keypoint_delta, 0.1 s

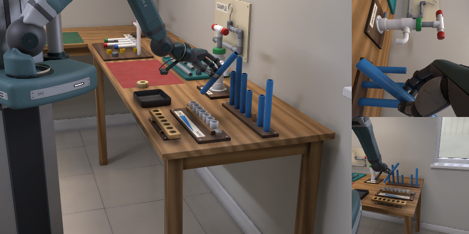R 147 449 1688, 75 64 -16, 41 -25 88, 16, tips 15 32 124, 25 62 126, 6 63 125. Base. Camera 1408, 0 34 94, 100 0 0

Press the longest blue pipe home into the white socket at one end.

R487502501525473511510482487t502517494i498490497m500491497 B500500500
